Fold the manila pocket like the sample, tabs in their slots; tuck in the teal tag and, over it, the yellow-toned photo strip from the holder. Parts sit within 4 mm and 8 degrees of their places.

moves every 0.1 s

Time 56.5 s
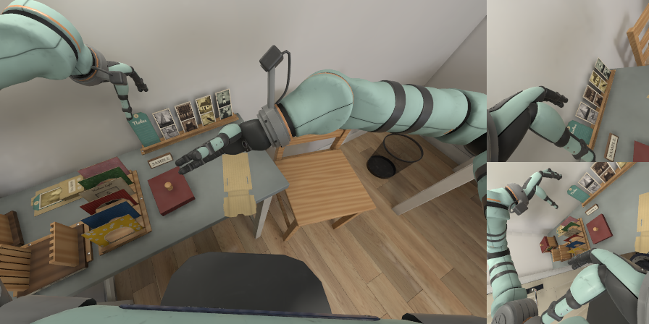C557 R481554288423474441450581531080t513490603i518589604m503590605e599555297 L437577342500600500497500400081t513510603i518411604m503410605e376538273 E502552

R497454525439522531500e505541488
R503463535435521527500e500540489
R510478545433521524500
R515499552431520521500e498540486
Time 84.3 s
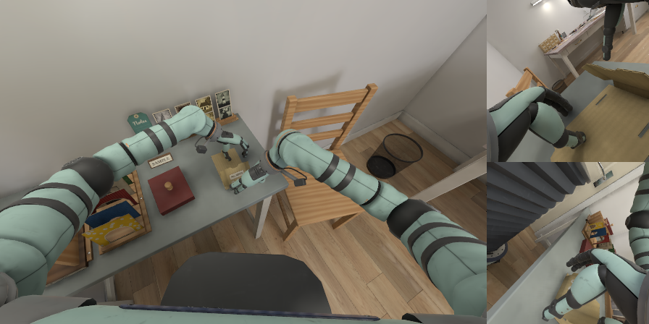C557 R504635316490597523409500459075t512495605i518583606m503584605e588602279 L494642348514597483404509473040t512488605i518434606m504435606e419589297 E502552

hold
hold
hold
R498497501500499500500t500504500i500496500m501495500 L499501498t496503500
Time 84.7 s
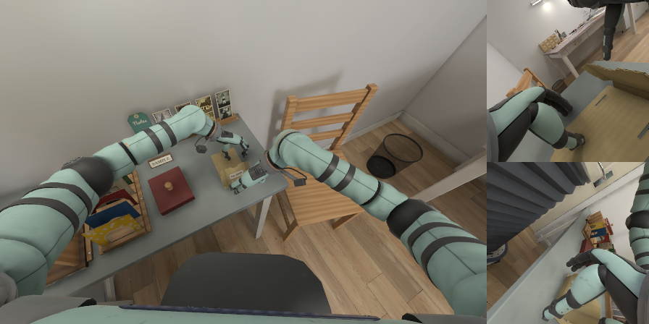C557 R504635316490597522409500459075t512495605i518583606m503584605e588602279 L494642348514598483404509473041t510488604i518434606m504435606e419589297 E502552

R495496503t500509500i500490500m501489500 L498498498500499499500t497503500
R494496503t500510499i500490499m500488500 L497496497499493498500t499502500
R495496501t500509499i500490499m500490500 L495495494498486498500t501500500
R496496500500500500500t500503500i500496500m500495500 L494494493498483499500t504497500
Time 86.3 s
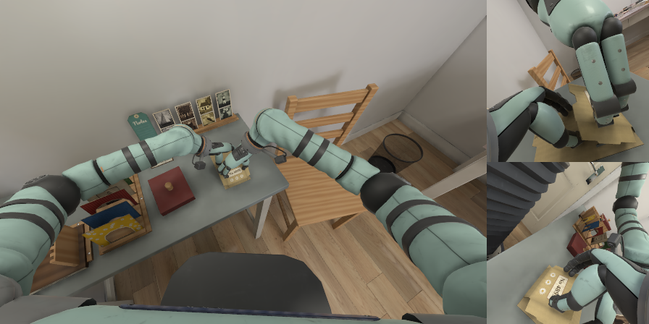C557 R493632327494599513409500458046t513510604i518568605m504569605e574595290 L489642339526595481422509438039t513486604i518434606m504435606e405591287 E502552

R498507507497500498500
R499508503496500499500
R500509500496500499500 Lt499501501
R502509498497500498500 Lt499502501
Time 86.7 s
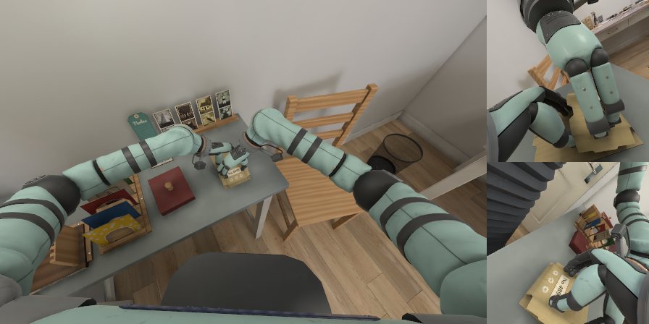C557 R493636328496600507409499458046t513510604i518568605m504569605e571594292 L489642339526595481422509438039t513486604i518434606m504435606e405591287 E502552

R503510496
R503510497
R502509497
R502506497 Lt499503500
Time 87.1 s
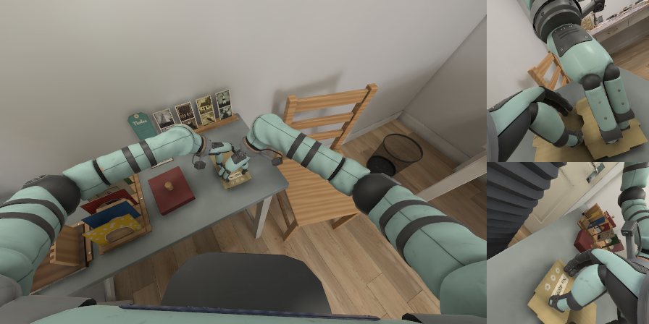C557 R493640327497600506409500458046t513510604i518568605m504569605e570596291 L489642339526595481422509438039t513486605i518434606m504435606e404591287 E502552

R502505498i500501500
hold
R501501499
hold
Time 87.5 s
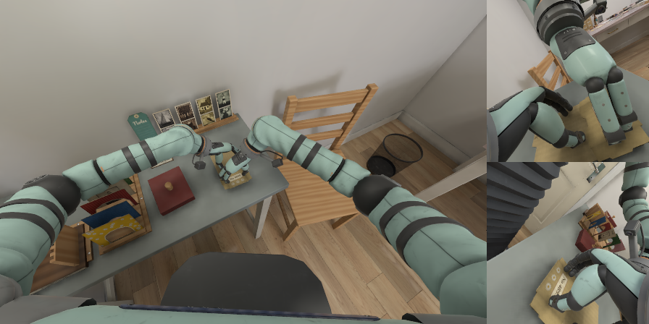C557 R494640326497600506409500458046t513510604i518568605m504569605e571596290 L489642339526595481422509438039t513487604i518434606m504435606e404591287 E502552

Ri500501501
Rt500497500i500504501m500502500 Lt499503501
Rt500492500i500511500m500508500 L500501499
R500500500500499499500t500486500i500519499m500513500 L499498500501499500500
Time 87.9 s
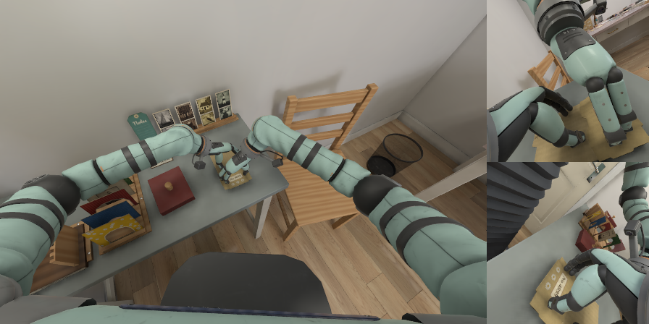C557 R494640326497600506409500458055t513506605i518573606m504574605e571596290 L489642339526595481422509438040t513487605i518434606m504435606e404591287 E502552

R499499500t500487500i500521498m500512500 L499496502502501501500
Rt500492500i500517497 L500496503503505501500
R499497499 L501498502504507502500t500499500
R500497499 L501501501504506502500t501498499
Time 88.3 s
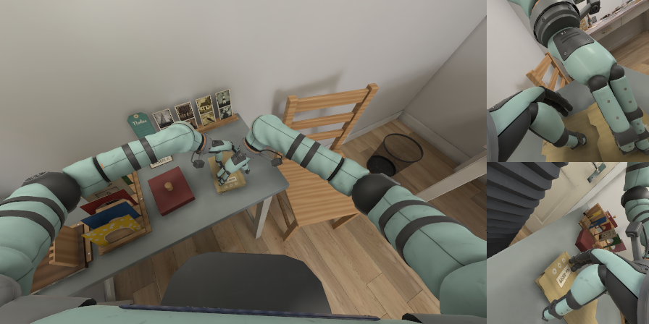C557 R493640326497600506410500457080t513495605i518592603m503583605e570596290 L489641340523596484419510443042t512489605i518434606m504435606e405590287 E502552

R500497500i500494502 L501503500
R500497500i500492502 L501504499501501501500
R500497501i500492502 L500504499t500499500
L500504499
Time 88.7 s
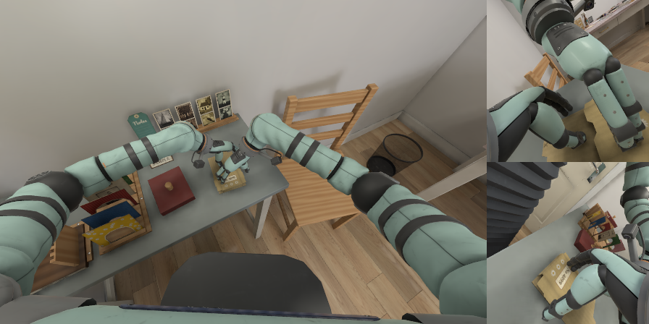C557 R493639327498600506410500457076t513495605i518585605m503583605e570595291 L489642341521597485417510445040t514487604i518434606m504435606e406590288 E502552

Lt499499500
hold
hold
R500495499
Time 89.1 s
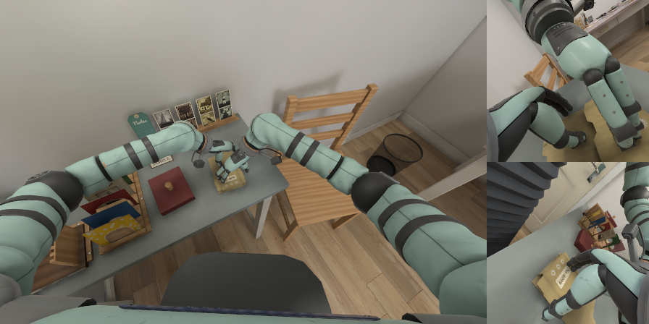C557 R493639327497600506410500457076t513495605i518584605m503583605e570595291 L489642341521597485417509445040t514487604i518434606m504435606e406590289 E502552

R499492497500501500500 Lt498499501
R498492495500503500500
R497494493500504500500e501504496 Lt497498501
R495498492500504500500
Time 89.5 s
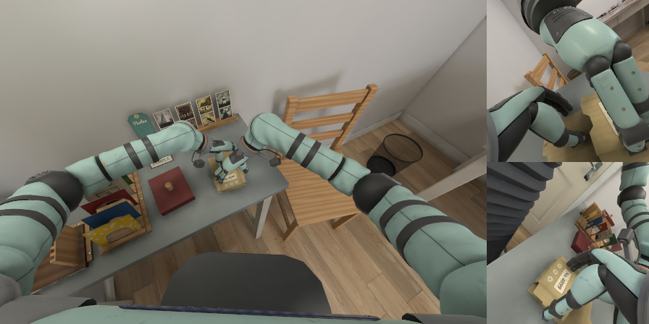C557 R492637325498600506408501461076t513495605i518584605m503583605e571596290 L489642341521597485417509445040t514487605i518434606m504435606e406590289 E502552

R494501492500504500500
R496503493500503500500 Lt497498500
R498504495
R499504497500501500500 Lt497499499
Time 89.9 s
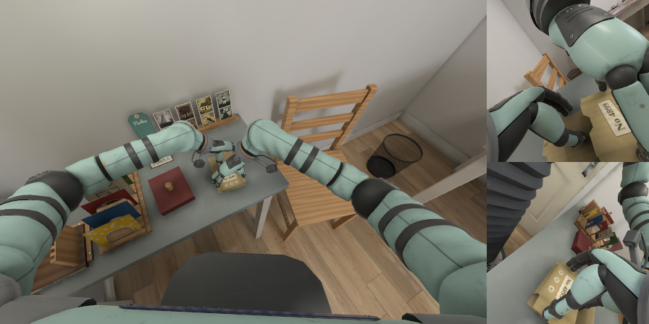C557 R490639323498600506406501465076t513495605i518584605m503583605e570598289 L489642341521597485417509445040t513487605i518434606m504435606e406590289 E502552

R500504499
hold
hold
Lt496498500
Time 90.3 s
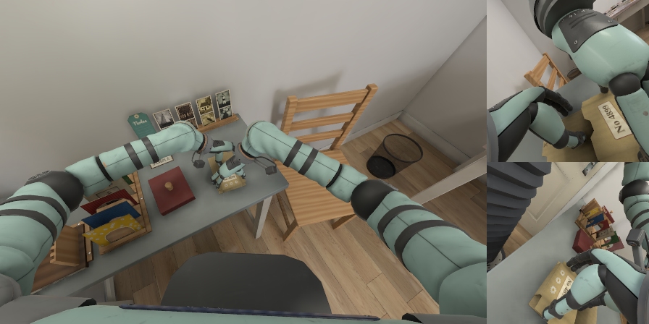C557 R490640322498600507406501465076t513495605i518584605m503583605e570598288 L489642341521597485417509445040t513487604i518434606m504435606e406590289 E502552

hold
L501503499
R501499500 L501500499
R501500500 L500496498
R501500500500499500500 L497496494501503499500
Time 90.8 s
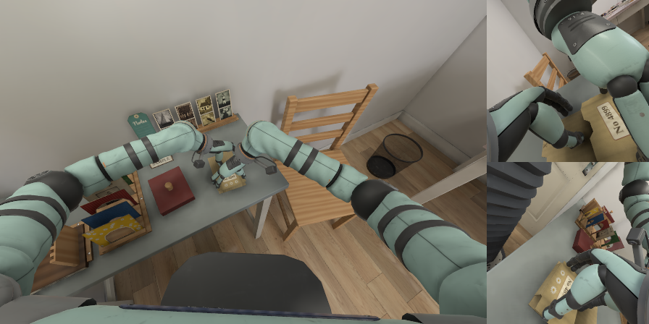C557 R490640322498600507406501465076t513495605i518584605m503583605e570598288 L489642340521597485417509445039t510486604i518434606m504435606e405590288 E502552

L494496489501505499500t501500500
R500498498501500500500 L494498488500506500500t503501500
L495501491500505500500
L497504495
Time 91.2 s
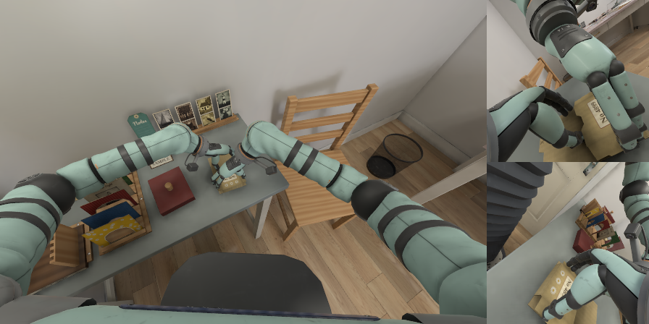C557 R490640322498600507406501465076t513495605i518584605m503583605e570598288 L486642337520597484413510451039t512486604i518434606m504435606e403590286 E502552

L500505498
R501500500 L501504499
R501502500499500500500 Lt500501501
R501503500 Lt500502501
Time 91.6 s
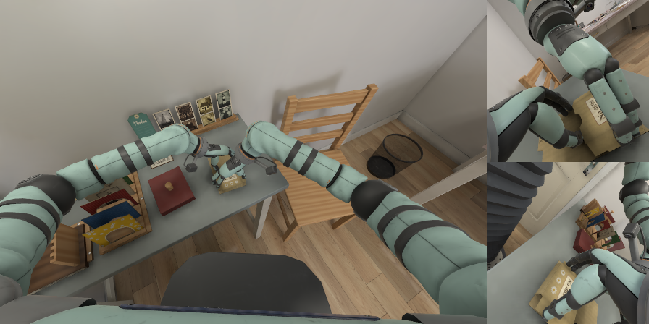C557 R490640323498600507406501465076t513495605i518584605m503583605e570598288 L486642337520597484413510452039t513486604i518434606m504435606e403590287 E502552

R500503500
R500503499499500499500
R501503499
hold
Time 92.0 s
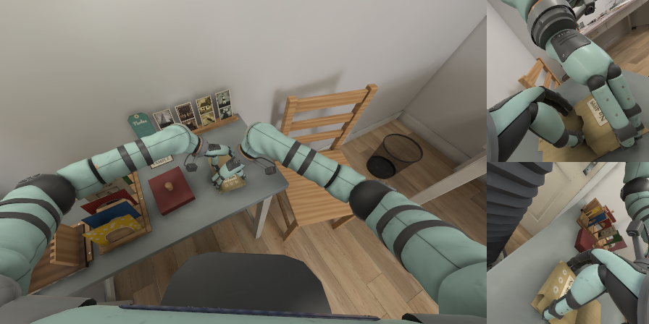C557 R490642323499600505406501465076t513495605i518584605m503583605e569599288 L486642337520597484413510452039t513486604i518434606m504435606e403590287 E502552

Lt499503501
hold
hold
R501501500t500506501i500495501m500498500
R501501500500499500500t500508501i500494501m500497500
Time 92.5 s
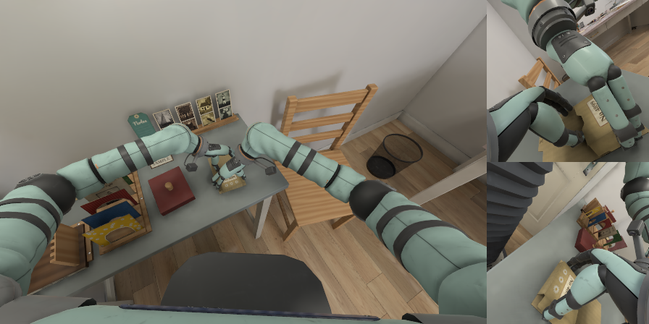C557 R490642323499600505406501465076t513495605i518584605m503584605e569599288 L486642337520597484413510452039t513486605i518434606m504435606e403590287 E502552

Rt500507501 Lt499504500
R501501500
hold
R501501499
hold
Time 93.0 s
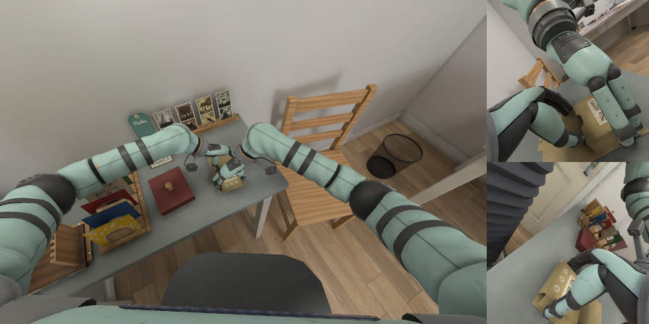C557 R490642323499600505407501464073t512497605i518583605m503583605e569599288 L486642337520597484413510452039t513487604i518434606m504435606e403590287 E502552

Lt499504500
hold
hold
hold
hold
Lt499504500
R501502500
hold
Lt499505501
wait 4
L500500499
L500496500500499500500
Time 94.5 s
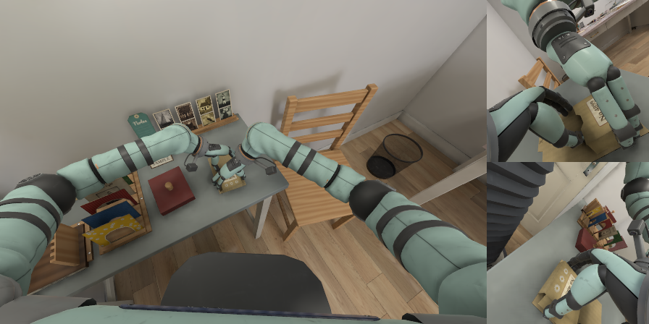C557 R490642323499600505407501464073t513497605i518583605m503583605e569599288 L486642337520597483413510452040t512487605i518434606m504435606e403590287 E502552

L502490500498500499500
L505486499497502497500t500499500
R501502499t500505501 L508487494495504496500t501497500
L510491489493505496500t501496500
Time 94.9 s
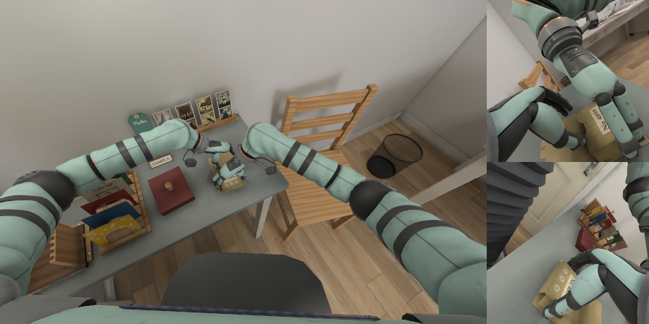C557 R490642323499600505407501464073t513497605i518583605m503583605e569599288 L488638336522595478412510454042t512490605i518434606m504435606e403588288 E502552

L510496488493503497500
R501501499 L507500490495501498500
L504501494
L502501497
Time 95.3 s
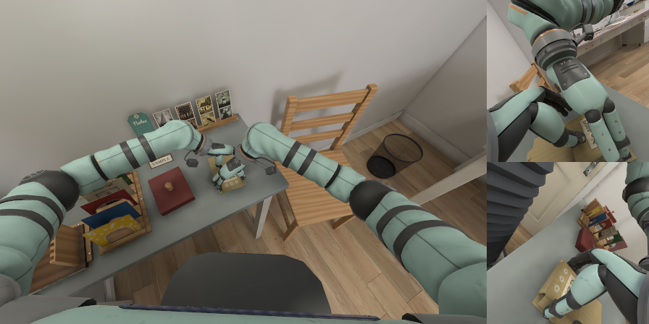C557 R490642322499600505407501464073t513497605i518583605m503583605e569599288 L491637331525592471411510456040t512487605i518434606m504435606e404589288 E502552

R501500499
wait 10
L501499499
hold
L501499499
hold
hold
R501499499
hold
Rt499505501i500495501m500497501
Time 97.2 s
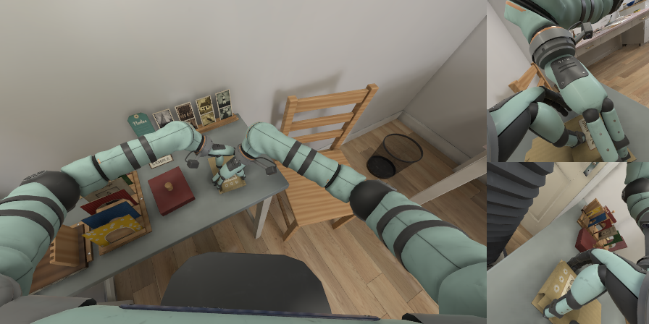C557 R490642322499600505407501464073t512497605i518582605m503582605e570599288 L491638331525592471411510456040t512487605i518434606m504435606e405590288 E502552

hold
R501499499
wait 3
R501500499t500504501i500497501m500498500 L500498500
R500502499t500501500i500499500m500499500 L500497500
Rt500499500i500501500m500501500
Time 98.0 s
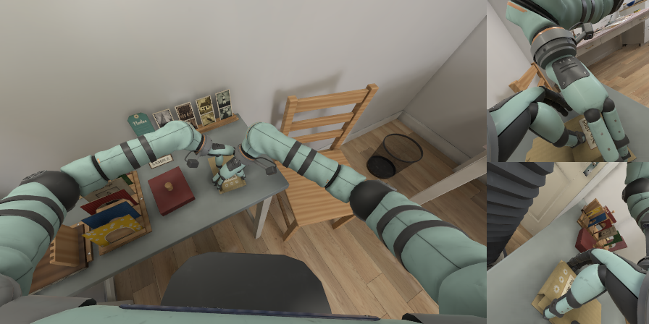C557 R490642322499600505407501464073t512496605i518582606m503582606e569599288 L491638331525592471411510456040t512487605i518434606m504435606e405589288 E502552

R501502500t500499500m500502500
R501502500i500502500 L501499500499500501500
hold
L501498499500500500500
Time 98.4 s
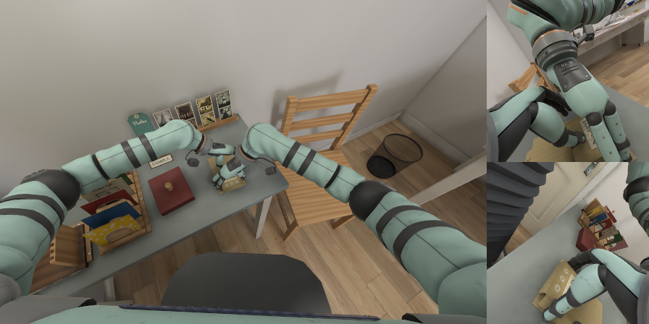C557 R490642322499600505407501464078t512494605i518585605m503584605e569599288 L491637332524592470411509456040t512487605i518434606m504435606e405589288 E502552

hold
Rt501504501i500496501m500498500
Rt501507501i500494501m500497500
hold
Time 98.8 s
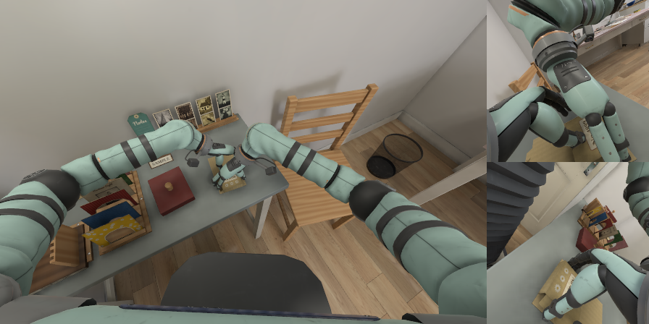C557 R490642322499600505407501464075t512496605i518584605m503583605e569599288 L491637331524592470411509456040t512487605i518434606m504435606e405589288 E502552

hold
Rt500506501i500495501m500497500
Rm500496501
Rt500506501i500494501 L500499499
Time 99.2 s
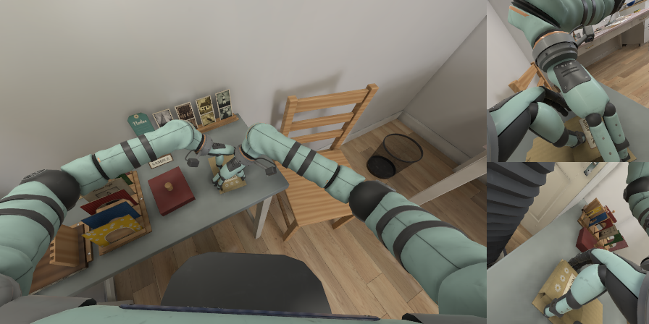C557 R490643322499600505407501464070t513499605i518581606m503581605e569599287 L491637331524592470411509456040t512487605i518434606m504435606e405589288 E502552

Rt500507501i500494501
Rt500508501m500497500
Rt499509501i500494501m500496500
Rt499509501i500493501
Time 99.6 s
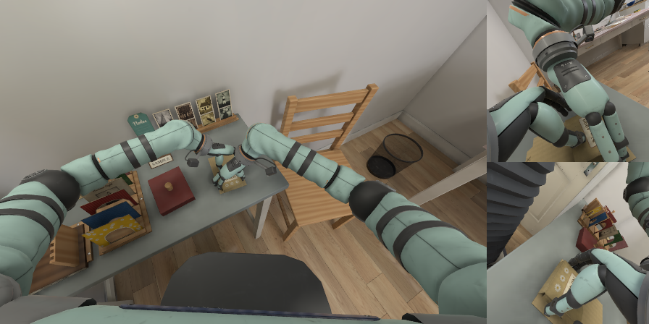C557 R490643322499600505407501464067t512500606i518580606m503580606e569599288 L491637331524592470411509456040t512487605i518434606m504435606e405589288 E502552

Rt500510501i500492501m500496500
Rt500510501m500496500 Lt500500499
hold
Rt500510500i500493500m500497500
